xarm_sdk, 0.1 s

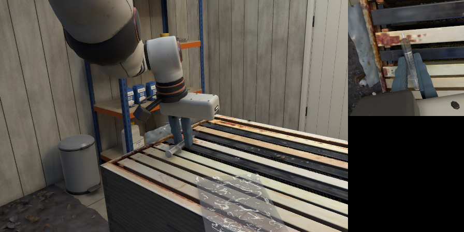R 536 -273 873, 17 -11 -98, -54 -84 0, 17. Camera -127 -256 1146, 95 -1 -31, -3 -100 -6
arm.set_servo_cartesian([535.7, -272.5, 873.2, -180.0, -11.9, -32.5])
arm.set_gripper_position(149)

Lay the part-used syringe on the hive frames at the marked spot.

arm.set_servo_cartesian([533.5, -274.5, 872.5, -180.0, -11.8, -32.6])
arm.set_gripper_position(107)
